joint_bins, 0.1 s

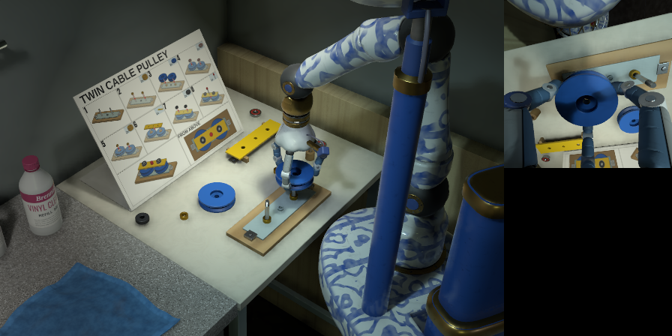R joints -39 1 -6 131 0 48 -46, 316 167 93, 0 0 -100, 19 98 0, 77, tips 0 -51 146, 39 23 146, -39 22 146. Torso joints 519. Base. Camera -831 706 1130, 73 -28 -63, -35 -94 0

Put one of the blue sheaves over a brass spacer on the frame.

128 128 128 129 128 127 128 113 128 128 128 128 128 128 128 128 128 128 128 128 128
